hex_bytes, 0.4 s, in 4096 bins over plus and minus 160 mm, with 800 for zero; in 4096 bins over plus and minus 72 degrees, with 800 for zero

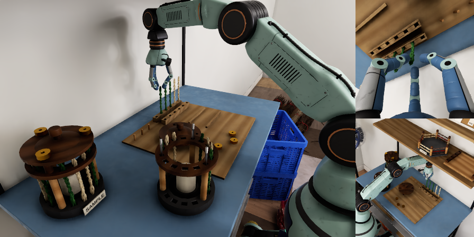R -79 295 857, 0 100 0, -100 0 -1, 22, tips 0 -19 147, 16 10 147, -17 10 146. Base. Camera 1258, 0 47 88, 100 0 0

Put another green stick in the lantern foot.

7FE80382D800800800E3D8008437FF7C27D67F78347EA7F7800800800
